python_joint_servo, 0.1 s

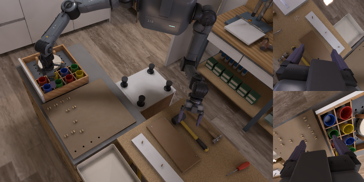R joints 51 69 -74 61 -64 -2 132, 412 -629 219, 2 -1 -100, -80 -61 -1, 94. L joints 10 -3 8 110 -2 -90 -6, 559 280 355, 50 0 -87, 0 -100 0, 94. Torso joints 629. Camera 1307 22 1443, -63 -5 -78, -22 97 11
right.servo_j([0.887, 1.211, -1.293, 1.064, -1.119, -0.029, 2.304])
right.gripper.move(0.094)
left.servo_j([0.175, -0.054, 0.136, 1.925, -0.044, -1.573, -0.101])
left.gripper.move(0.094)
torso.move(0.629)

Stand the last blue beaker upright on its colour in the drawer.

right.servo_j([0.897, 1.203, -1.292, 1.055, -1.142, -0.024, 2.302])
